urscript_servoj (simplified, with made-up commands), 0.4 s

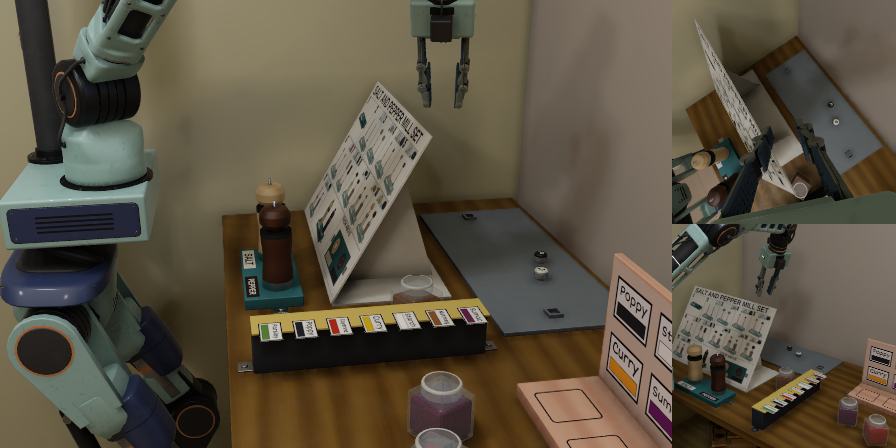R joints 55 42 66 79 -16 71 -66, 589 -40 330, 14 38 -91, 95 -32 1, 38. Torso joints 374. Base. Camera 235 -1287 599, 13 92 -36, 99 -14 -1
servoj([0.9584, 0.7400, 1.1550, 1.3854, -0.2877, 1.2430, -1.1526])
rq_move(184)
set_torso([0.374])
set_base([0.000, 0.000, 0.0000])

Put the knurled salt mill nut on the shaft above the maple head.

servoj([0.7955, 0.8142, 0.9626, 1.2863, -0.3505, 1.0892, -0.8924])
